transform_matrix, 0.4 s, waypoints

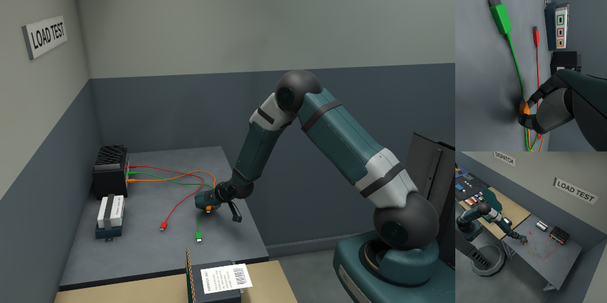R 288 -562 20, -28 -59 -76, 91 -42 0, 5, tips 15 33 124, 16 62 125, 6 44 69. Base. Camera 580 384 705, -32 -84 -43, -93 36 0
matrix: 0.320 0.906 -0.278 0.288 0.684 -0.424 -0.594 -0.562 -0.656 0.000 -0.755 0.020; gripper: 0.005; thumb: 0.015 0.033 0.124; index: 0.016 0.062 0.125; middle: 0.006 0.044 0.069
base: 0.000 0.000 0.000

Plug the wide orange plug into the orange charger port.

matrix: 0.543 0.807 -0.234 0.343 0.741 -0.591 -0.318 -0.592 -0.395 -0.001 -0.919 0.021; gripper: 0.000; thumb: 0.016 0.036 0.123; index: 0.016 0.059 0.124; middle: 0.006 0.044 0.068
